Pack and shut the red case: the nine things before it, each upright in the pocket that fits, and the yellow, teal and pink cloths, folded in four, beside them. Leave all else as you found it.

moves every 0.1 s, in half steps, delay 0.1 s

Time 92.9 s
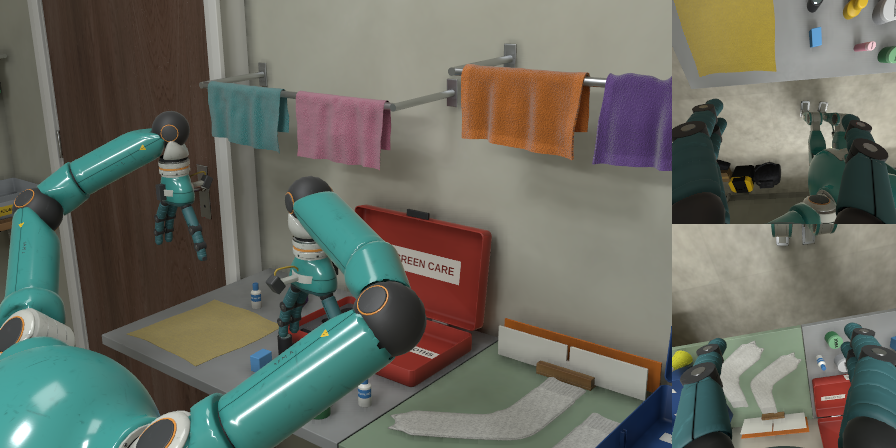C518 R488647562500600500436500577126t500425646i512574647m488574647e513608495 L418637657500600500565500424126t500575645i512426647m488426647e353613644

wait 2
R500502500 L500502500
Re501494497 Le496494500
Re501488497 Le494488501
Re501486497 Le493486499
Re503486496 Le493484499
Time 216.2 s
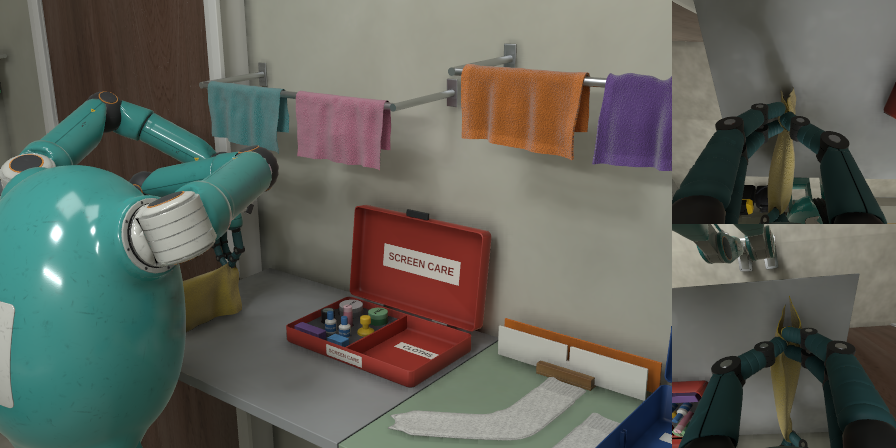C518 R393677699500600500427500569000t500494642i512506644m488507645e457601664 L429676738500600500573500431000t500504646i512493647m488493647e364583741

R519518484 L519520484
R519518484 L518520482
R519518484 L518518482
R518520482t500514492 L519518484
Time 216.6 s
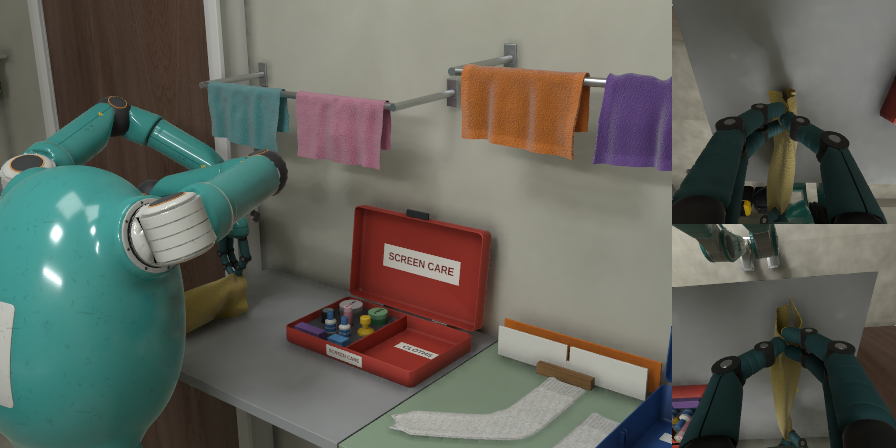C518 R398681695500600500427500569000t500494642i512506644m488507645e461603662 L434681734500600500573500431000t500504646i512493647m488493647e369586740

R518520482 L519518484
R519518484 L519518484
R517518485e516500492 L519518484
R517518485 L518520482
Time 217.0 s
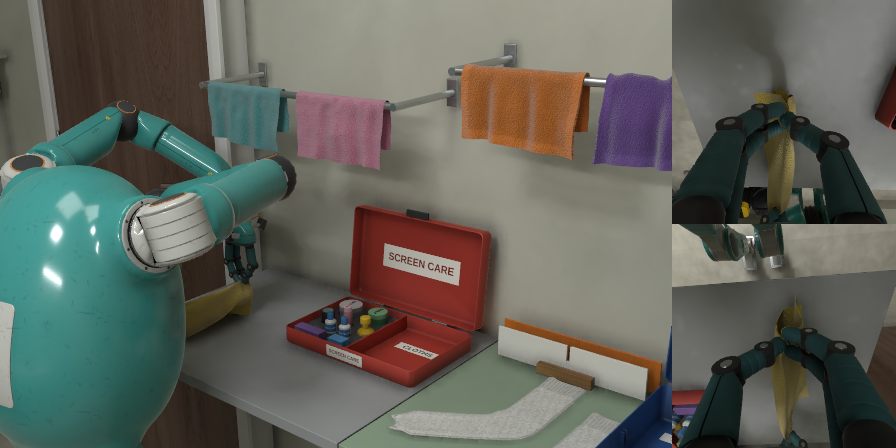C518 R402685691500600500427500569000t500494642i512506644m488507645e466605661 L438685731500600500573501431000t500504646i512493647m488493647e374588739

R519518484 L517520485
R519520484 L517520485
R519520484 L519518484
R519518484 L518518482
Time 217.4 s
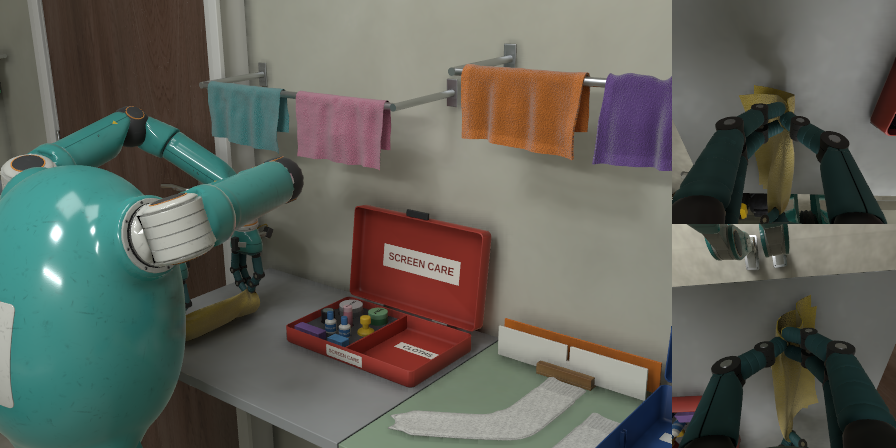C518 R406690688500600500427500568000t500494642i512506644m488507645e469606659 L442689727500600500573501431000t500504646i512493647m488493647e378591737

R516518483 L518520482e524508490
R517520485 L519520484e523510488
R519520484 L519520484e521514489
R519518484 L517518485e520514490
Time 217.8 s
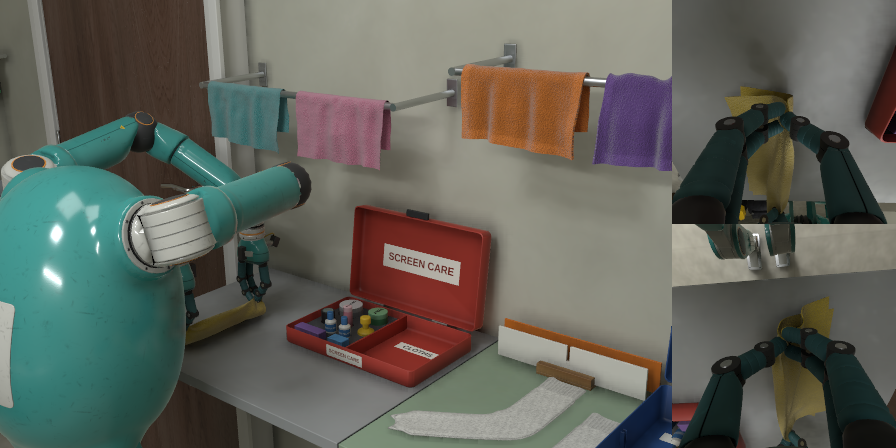C518 R410694684500600500427500569000t500494642i512506644m488507645e473608657 L446693723500600501573501431000t500504646i512493647m488493647e384594735

R517520485 L516522483e520516490
R517520485 L517518485
R517520485 L519518484
R517520485 L517520485
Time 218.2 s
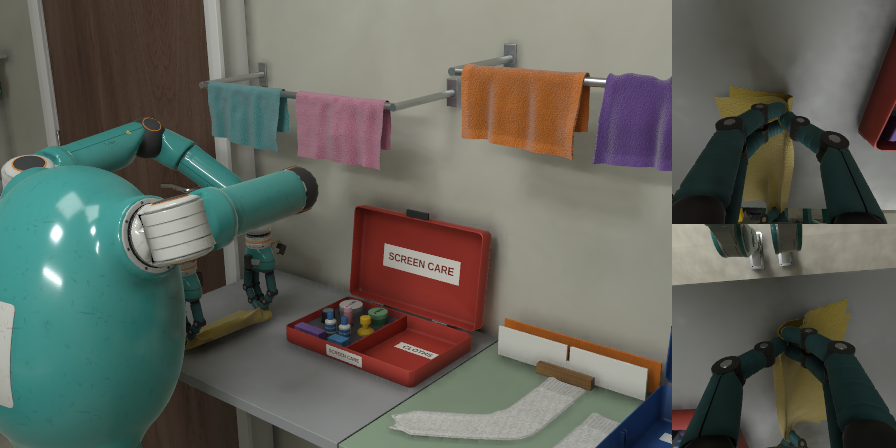C518 R414698681500600500427500568000t500494642i512506644m488507645e476610655 L450697720500600501573501431000t500504646i512493647m488493647e388597733

R519518484 L517520485
R519518484 L519518484
R515516486 L517518485
R514514488 L513514487
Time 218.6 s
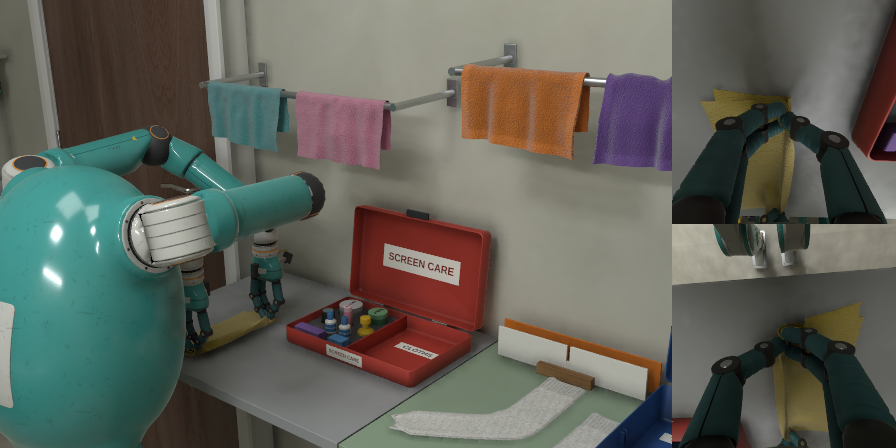C518 R417702677500600500427500568000t500494642i512506644m488507645e480612652 L454702717500600501573501431000t500504646i512493646m488493647e393601730

R509510491 L509510491
R506506495 L506506495
hold
hold
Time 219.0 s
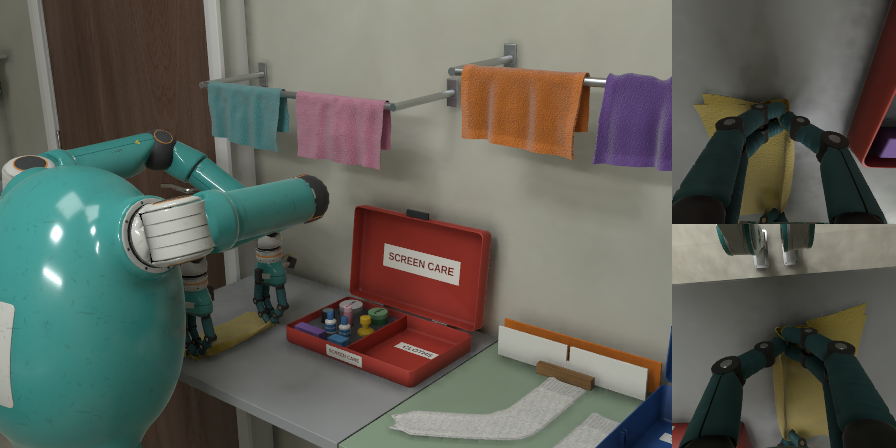C518 R419704676500600499427500569000t500494642i512506644m488507645e481613651 L455704715500600501573501431000t500504646i512493646m488493647e395604728

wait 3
R500500500
L502500499
R502500499t500513494i500490496m500488495 Lt500479488i500516492m500516492
R503500496t500505498i500496499m500494498 L503500496t500490494i500508496m500509496
R503500496t500495502i500505502m500503501 L503500496t500505499i500498499m500498499
R504500498t500491503i500507502m500506502 L504498498t500510500i500494500m500494500
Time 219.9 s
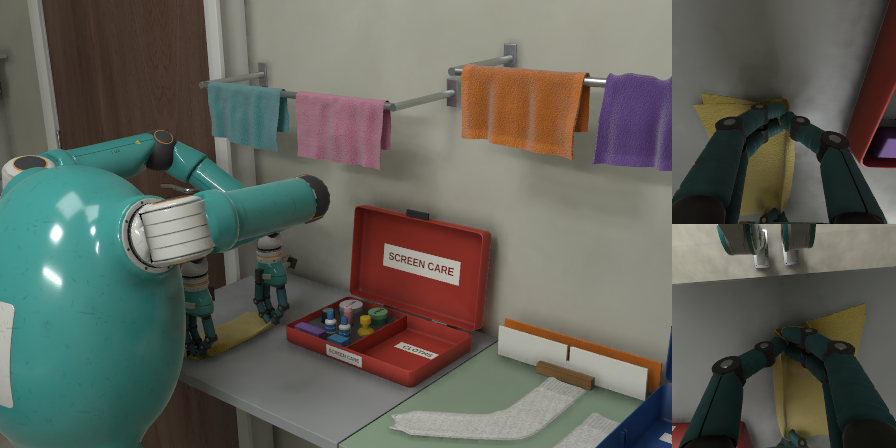C518 R420704675500600500427500568000t500494643i512506645m488508645e482613650 L456704715500600501573501431000t500504646i512493646m488493647e395604728

R504498498t500488503i500510502m500509502 L504498498t500510500i500493500m500493500
Rt500492502i500507501m500507501 Lt500509501i500493501m500493501
R501498497t500495500i500505500m500505500 L503498496t500506500i500494500m500494500
R503496496t500498500 L503496496
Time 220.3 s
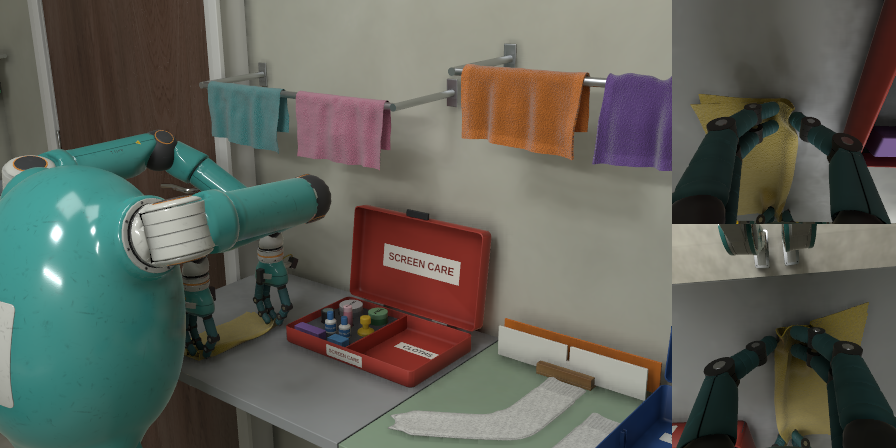C518 R420704675500600499427500568015t500483646i512516647m488515647e482613650 L456703714500600501573501431013t500516646i512486646m488486647e396604728

R505496497t500497500i500503500m500503500 L504496498t500503500i500496500m500496500
R504494498 L504494498
R501490497t500497500i500503500m500503500 L504490498t500503500i500497500m500497500
R501482497 L501482497
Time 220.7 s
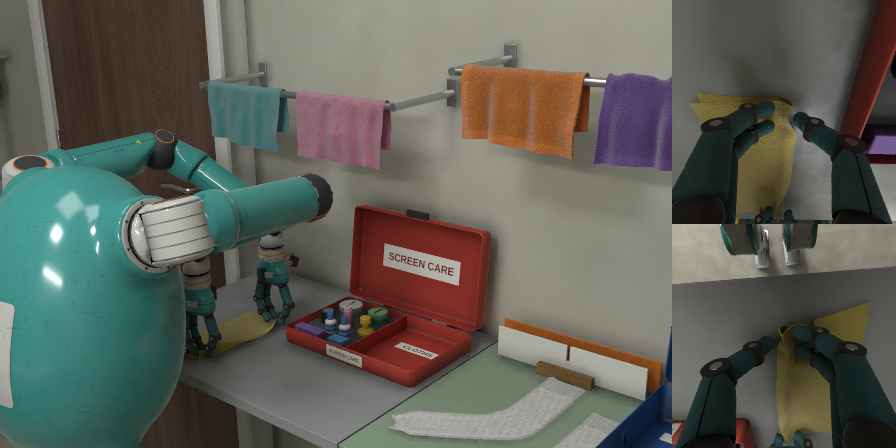C518 R421703674500600499427500568021t500480646i512518647m488518647e483612649 L457702713500600501573501431020t500519646i512482646m488482647e396603727

R502474499t500498500i500503500m500503500e504476498 L499474498t500503500i500497500m500497500
R502464499e504468498 L500464500
R500464500t500498500m500502500 L502462499t500502500i500498500m500498500
R500472500 L500470500
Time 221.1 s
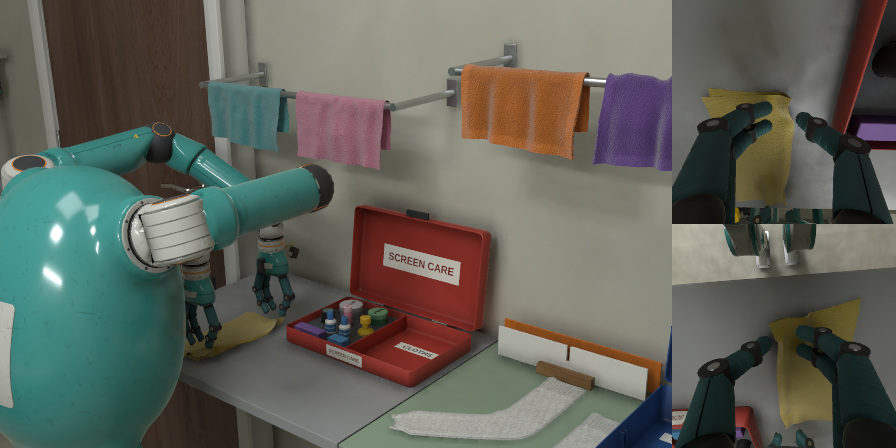C518 R421696674500600500427500568026t500478646i512521647m488521647e484607649 L457696713500600501573501431026t500522646i512479646m488479647e395600727

R500482500 L500482500
R500492500
hold
hold
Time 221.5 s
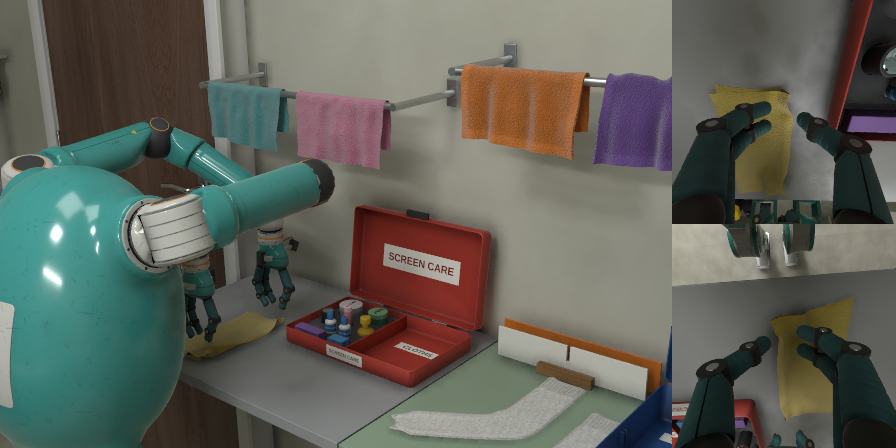C518 R421693674500600500427500569028t500477646i512522647m488522647e485605648 L457692713500600501573501431028t500523646i512478646m488478647e395597728

R504500498500496500500 L495500503500494500500
R508498498502488499500i500501500m500501500 L488498504498488501500t500501500i500499500m500499500
R515496499502478499500 L479498506497480499500
R519496497502470499500t500499500i500502500 L469498509497470499500t500501500i500499500m500499500
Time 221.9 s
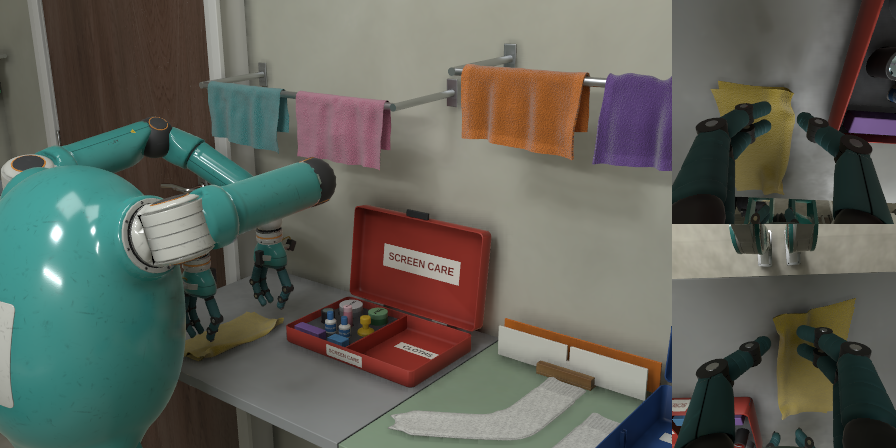C518 R422692674500600500423500564028t500477646i512522647m488522647e485604648 L456692714500600500577500436029t500523646i512478646m488478647e394596728

R523496497502466499500i500501500 L463498512498466501500i500499500m500499500
R524496499502466499500t500498500i500501500m500501500 L463496512498464501500t500501500i500499500m500499500e477478512
R523496502500464500500t500499500i500501500 L464496509498464501500i500499500m500499500
R521496503500464500500t500499500m500501500 L464496505498464501500t500501500i500499500m500499500
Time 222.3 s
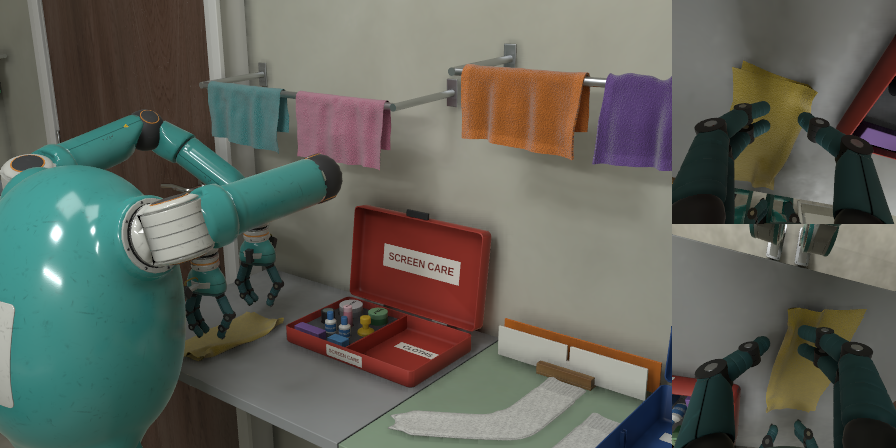C518 R427692673501600502409500542031t500475646i512523647m488523647e488602645 L448691716500600499591500458031t500524646i512477646m488477647e388593732

R521498505502464499500i500501500m500501500 L463500503498464501500t500501500i500499500m500499500
R519498511503464501500t500499500i500501500m500501500 L465498502498464501500t500501500i500499500m500499500
R519498515503464501500 L465500497498464501500t500501500i500499500m500499500
R520500517502464499500t500499500i500501500m500501500e503488496 L466500495497464499500t500501500i500499500m500499500
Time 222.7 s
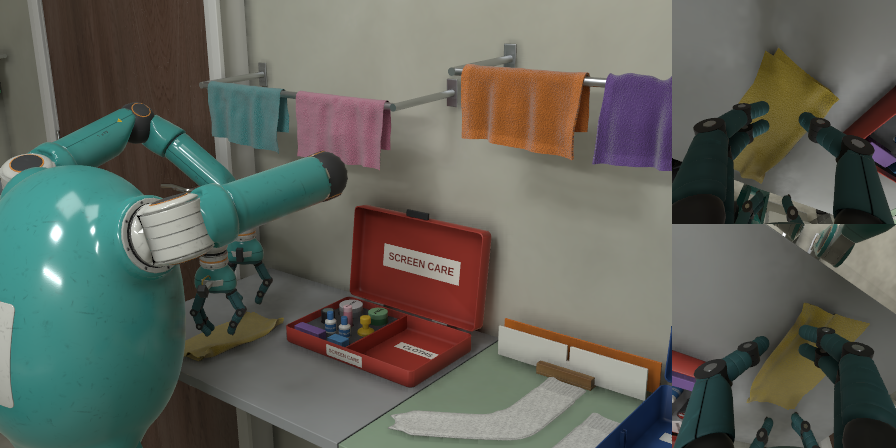C518 R431691675500600503402499519032t500475646i512524647m488524647e491600642 L441691716500600497598499481032t500525646i512476647m488476647e383589734

R516502519502464499500t500499500 L466500495497464499500t500501500i500499500m500499500
R513500521502462499500t500499500i500501500m500502500 L465500493498464501500t500501500i500499500m500499500
R514500522502462499500 L470502490498464501500t500501500i500499500
R512502523503464501500t500499500i500501500 L473504487498464501500t500501500i500499500m500499500e493484499
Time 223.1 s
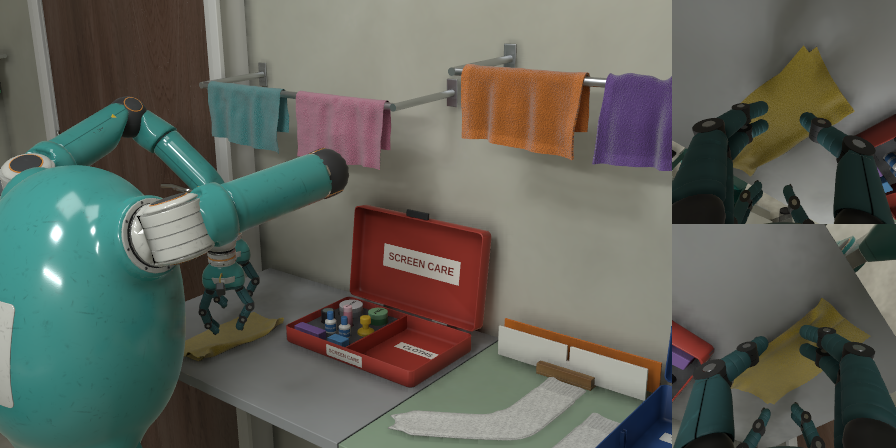C518 R435691679499600504401500488035t500473646i512525647m488526647e491598641 L432691715501600496599499512035t500527646i512475647m488475647e378586736

R509506522501464502500 L478504487498462501500i500499500e496484497
R507506523500464500500t500499500i500501500 L481504489500462500500t500501500i500499500m500499500e498488496
R505506524502464499500 L483506488500464500500e498490496
R503506523502464499500t500499500i500501500m500501500 L486508485497464499500t500501500i500499500m500499500e503492496
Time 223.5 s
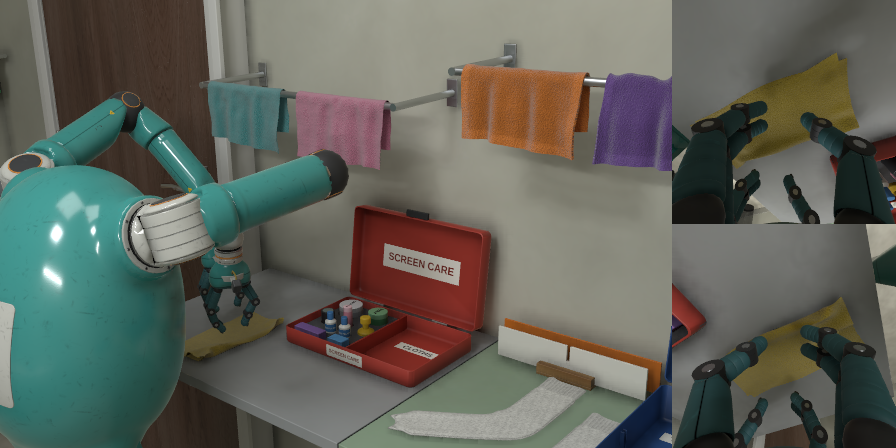C518 R437692685498600504408499462037t500473646i512526647m488526647e491599642 L428692712502600496592499539037t500528646i512474647m488474647e377583736

R503508523500462500500 L485508483497464499500e504494496
R501508524500464500500t500499500i500501500 L486508485500464500500t500501500i500499500m500499500
R501506524502466499500 L488506486500464500500
R500508522501468502500 L487508484498468501500
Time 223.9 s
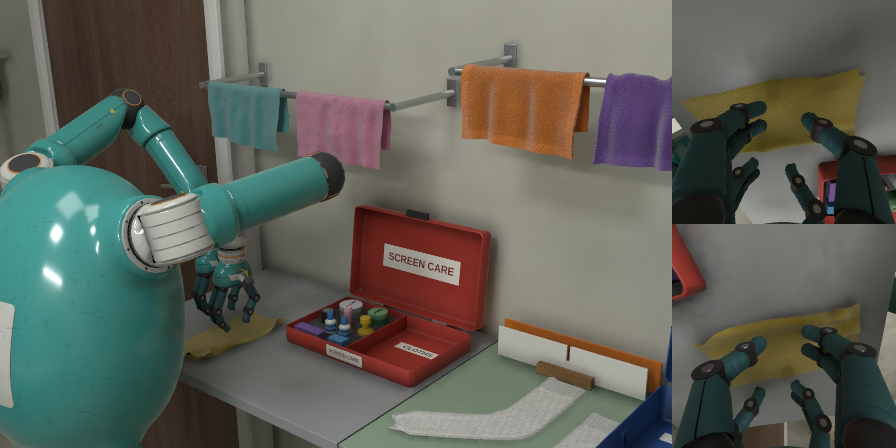C518 R438694690497600504422500438038t500472646i512527647m488527647e489600644 L425694709504600496578499563038t500528646i512473647m488473647e377581735

R502504517501474502500 L492506488500476500500
R501502511500484500500 L495504494500484500500
hold
R498500501500498500500 L499500498500498500500
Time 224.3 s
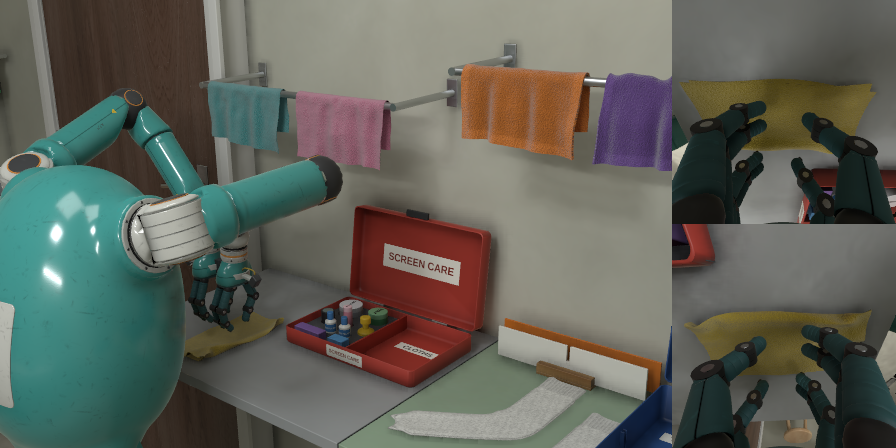C518 R438695693495600503433499426039t500471646i512527647m488527647e488602645 L423695706504600497567500574039t500529646i512473647m488473647e378581734

R500500500 L500500500
hold
hold
R500506500502498499500t500499500i500501500m500501500 L500504500500498500500i500499500m500499500
R500512500501496497500 L498510501t500501500
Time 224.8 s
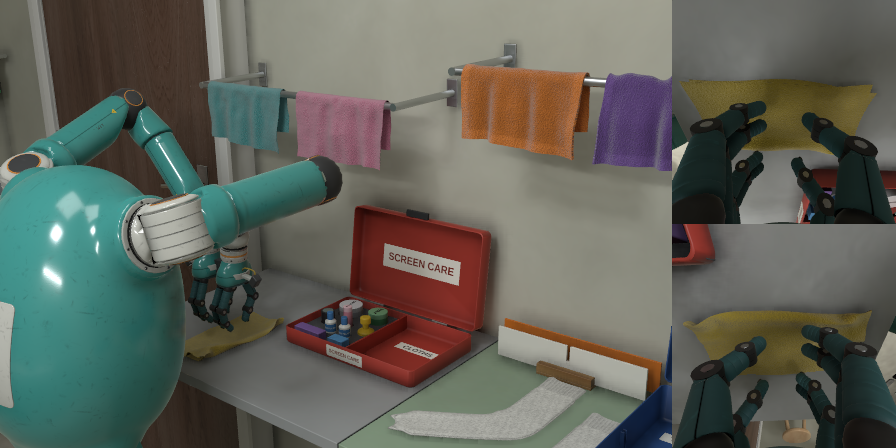C518 R438695693495600503433499426039t500471646i512527647m488527647e488603645 L423695706504600497567500575039t500529646i512473647m488473647e378581734

R501520502501496497500 L497518499503496501500
R502524504501494497500i500501500m500501500 L496524500503494501500i500499500m500499500
R501526502501492497500 L496526500502492499500
R501526502501492497500 L497524499500492500500e503522505
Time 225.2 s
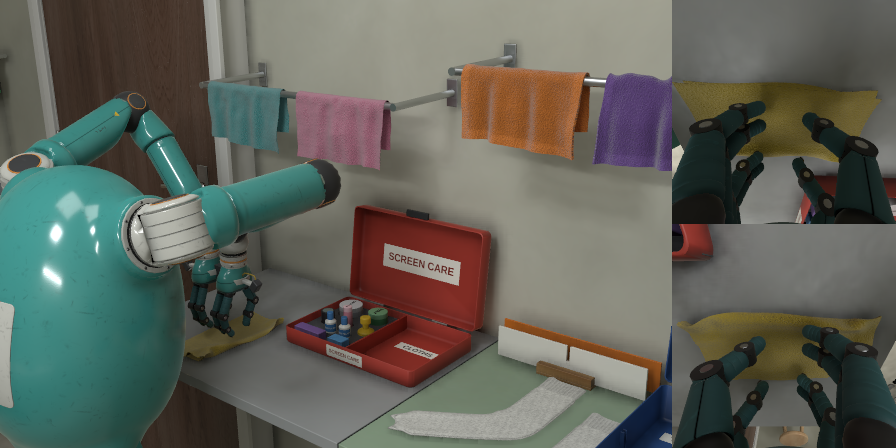C518 R438699693497600504436501423040t500471646i512528647m488528647e487605646 L422698706504600498564499577041t500530646i512472647m488472647e380583734

R501522502 L497518499501494502500e499524507
R501514502499496498500 L498514501503496501500e496522509
R501508502
hold
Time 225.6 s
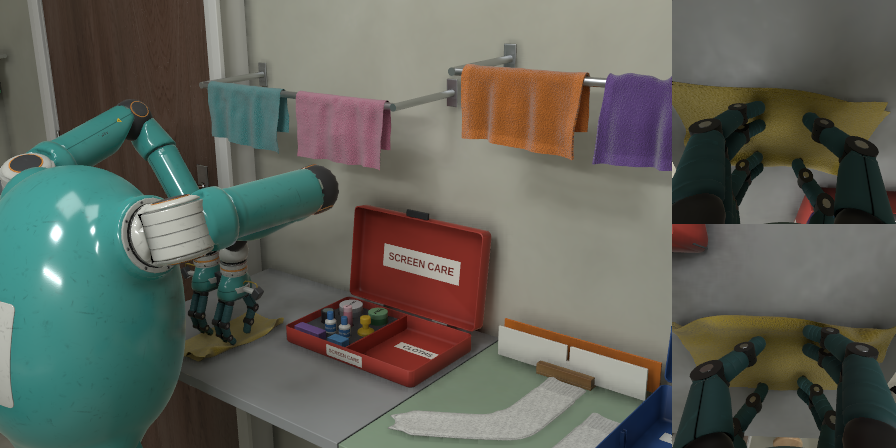C518 R438703694498600504439502421041t500471646i512529647m488529647e486608647 L422702706504600499561499579041t500530646i512471647m488471647e380588735

hold
hold
hold
R499502498 L499502498
R500504500 L499506498
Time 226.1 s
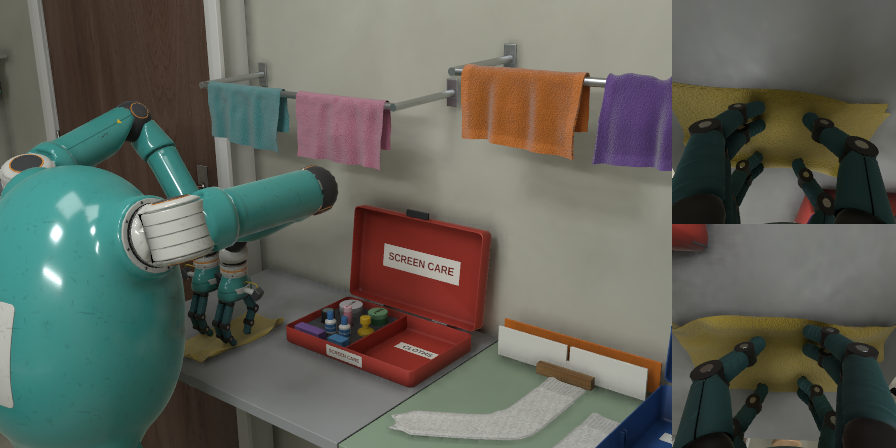C518 R438704694499600504440502420041t500471646i512529647m488529647e486608647 L422703707504600500560498580041t500530646i512471647m488471647e380588736

R500506500 L500506500
R500506500 L501506502
R500506500 L500506500
R500506500 L500506500
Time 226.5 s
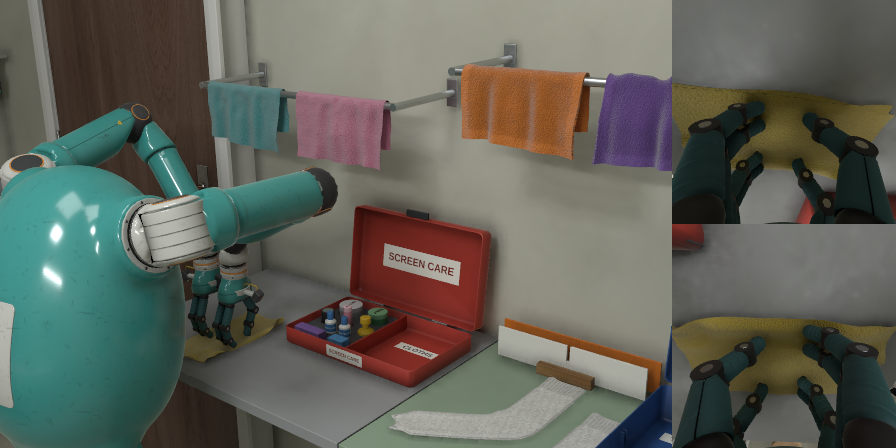C518 R438705694499600503440502420041t500471646i512528647m488529647e486609647 L422704706504600500560498580041t500530646i512471647m488471647e381589736

hold
Ri500501500
hold
Li500499501
Rt500505500i500497501m500496500 Lt500495500i500503501m500505500
Rt500506500i500496501m500495500 Li500504501
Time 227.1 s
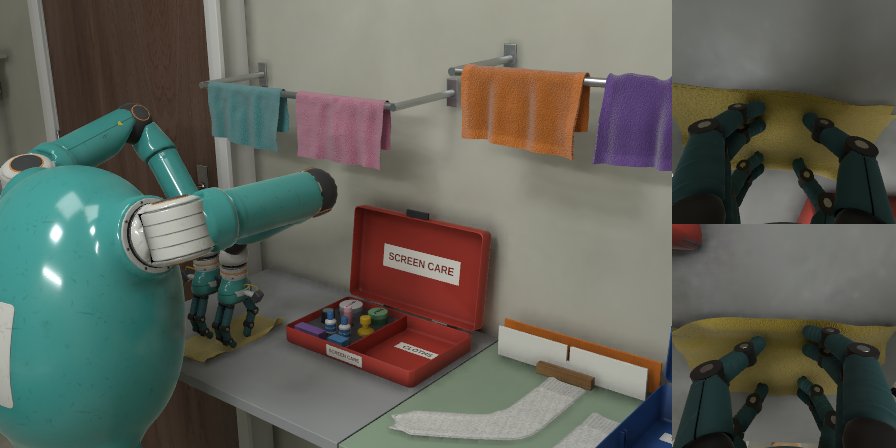C518 R438705694498600503440502420040t500471646i512528646m488528647e486609647 L421704706503600499561499580041t500530646i512472646m488472647e381589736

R501504502502500499500t500506500m500495500 Lt500495500m500505500
Rt500506500i500495500m500495500 Lt500495500i500504501m500506500
Rt500506500i500495500m500495500 Lt500495500i500504501m500506500
Rt500506500m500495500 Lt500495500i500504501m500506500
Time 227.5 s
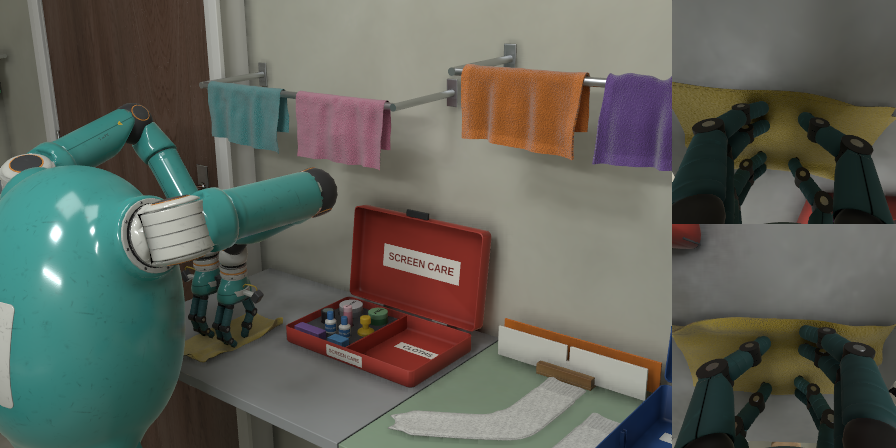C518 R438705694498600503440502420029t500477646i512524646m488523647e486609647 L421704706503600499561499580030t500524646i512476646m488477647e381589736

Rt500506500i500496501m500495500 Lt500495500i500504501m500506500
Rt500506500i500496501m500495500 Lt500495500i500504501m500506500
R503504501t500506500i500496501m500495500 Lt500495500i500504501m500506500
Rt500506500i500496501m500495500 Lt500495500i500505501m500506500
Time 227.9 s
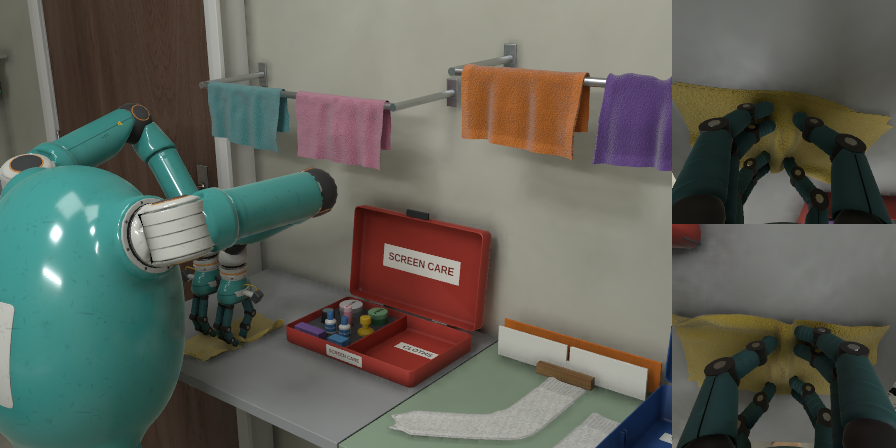C518 R438705694498600504440502420018t500483646i512519646m488518647e486609647 L421704706503600499561499580019t500518646i512480646m488483647e381589736

Rt500506499i500496500m500495500 Lt500495500i500505501m500506500
Rt500506499i500495500m500495500 Lt500494499i500505500m500506499
Rt500506500m500494500 Lt500494500i500505500m500507499
Rt500505500i500496501m500494500 Lt500495500i500505500m500506500
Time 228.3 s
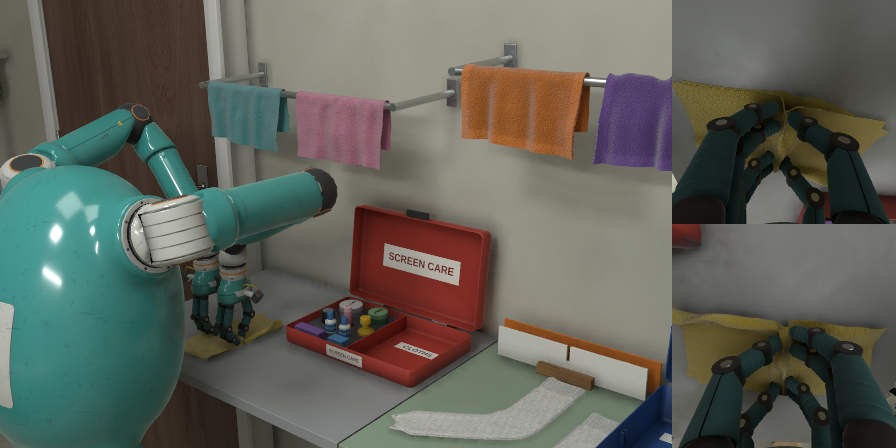C518 R438705694499600504440502420006t500490646i512514646m488513647e486609647 L421704706503600499561498580005t500512646i512487646m488491647e381589736

Ri500496500m500494499 Lt500495500m500505500
Rt500501499i500495500m500492499 Lt500494500i500504501m500506500
Ri500494500m500492499 Lt500494499i500505500
Rt500504498i500498499m500497498 Lt500499499i500503500
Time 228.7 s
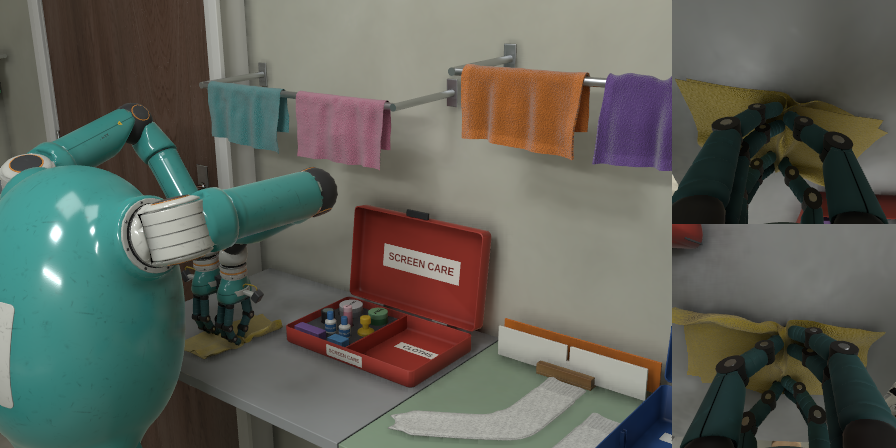C518 R438705694499600504440502420002t500491647i512512647m488510648e486609647 L422704706504600499560498580000t500508646i512491647m488495648e381589736

Rt500514495i500493497m500491496 Lt500489495i500508497m500510496
Rt500522489i500487493m500485492 Lt500480490i500514494m500516492
Rt500526485i500482491m500480490 Lt500474486i500518491m500520489
R502504499t500524486i500483492 L499504503t500476486
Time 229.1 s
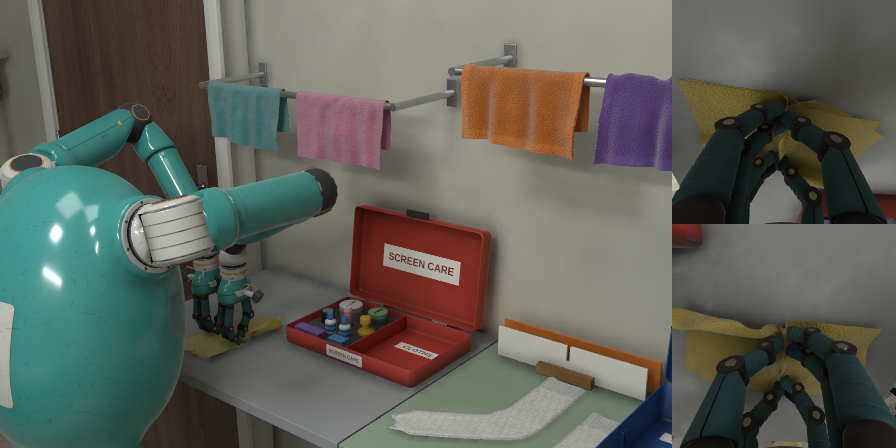C518 R438705694499600504440502420000t500493646i512510646m488509647e486609647 L422704706504600499561498580000t500506646i512492647m488496648e381589736

Lt500481488
hold
R502506499
L499506503
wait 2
L501500502500500500500t500482489
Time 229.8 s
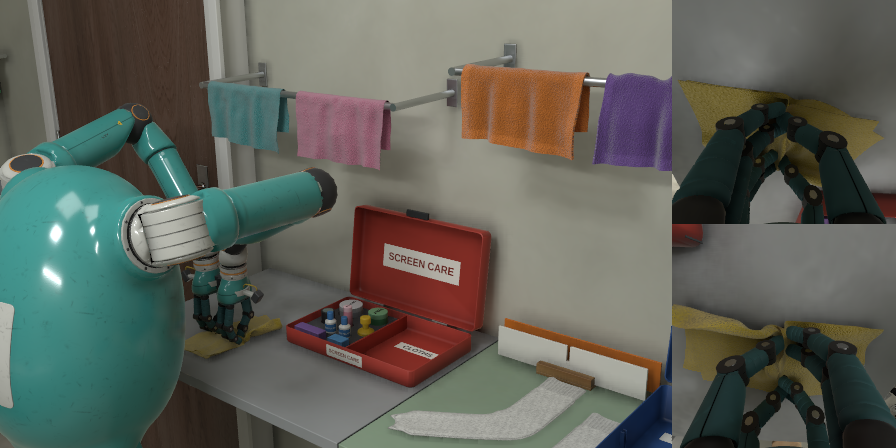C518 R438705694499600504440502420000t500494646i512510646m488509647e486609647 L422704706504600499561498579000t500500644i512494646m488499647e381589736

L499502503t500488493i500512494m500511493
Rm500481491 L497506504t500500499i500504498m500500498
Lt500509501i500498500m500492500
Lt500511502i500497501m500491501
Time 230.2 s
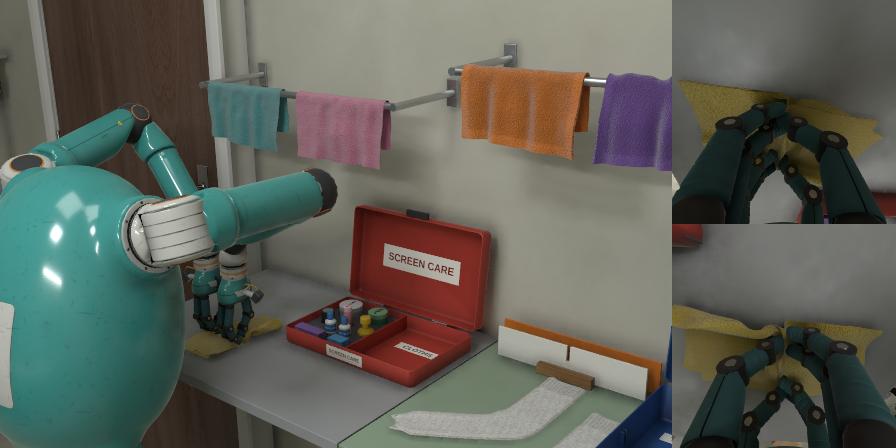C518 R438705694499600504440502420000t500494646i512510646m488509647e486609647 L422704706504600499561498579000t500501644i512494646m488498646e380589736

Lt500511502i500496500m500491501
Lt500509502i500496501m500493501
Lm500498500
Lt500504500i500493501m500498500
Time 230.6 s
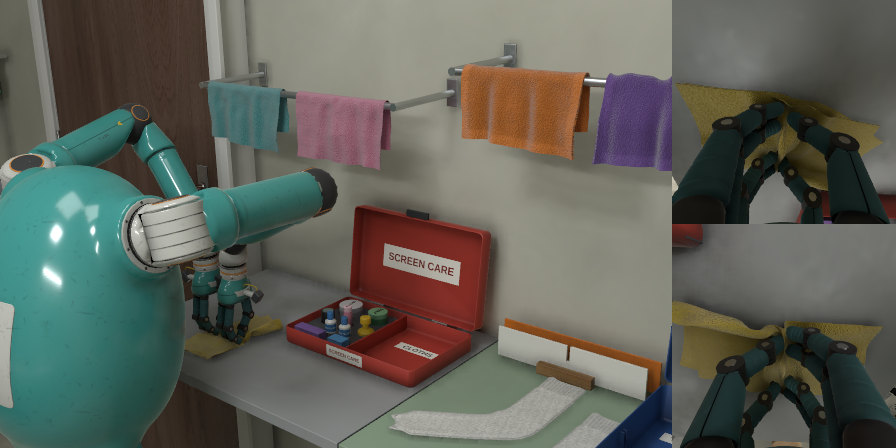C518 R438705694499600504440502420000t500494646i512510646m488509647e486609647 L422704706504600499561498579005t500513645i512492646m488490646e380590736

L500500500t500502500
L500498500t500504500i500490501m500496500
L500496500t500502500i500491501
L501496502t500503500i500490501m500494500
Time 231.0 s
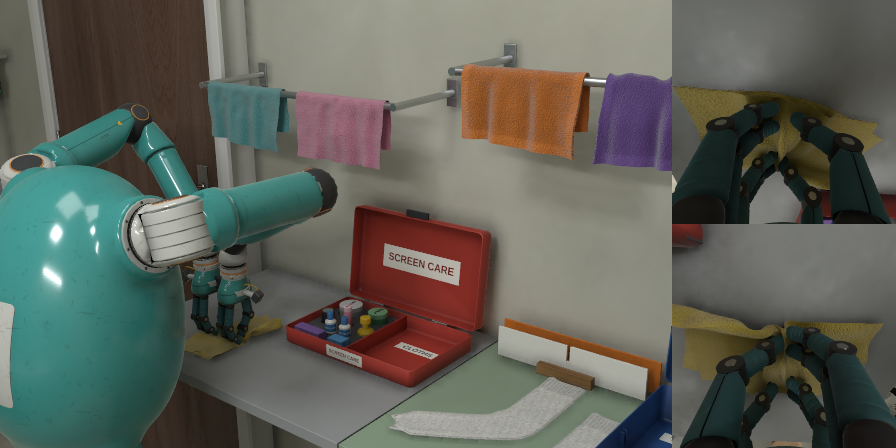C518 R438705694499600504440502420000t500494646i512510646m488509647e486609647 L422704706504600499561498579011t500516646i512487646m488488646e380589736

Li500496500m500496500
L501498502t500504500i500498500m500494500
L501498502
L501498502t500505500i500498500m500495500
